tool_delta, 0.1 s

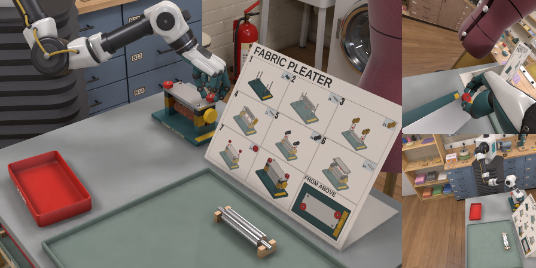R 21 673 1290, 0 100 0, 97 0 -23, 17, tips 16 31 123, 24 64 125, 6 64 124, -10 40 59, -21 40 54. Base. Camera 786, 0 52 85, 100 0 0

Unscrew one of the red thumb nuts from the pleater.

R499500499499500454485t500514496i499492498m500494498r500501497l500501498 B500500500
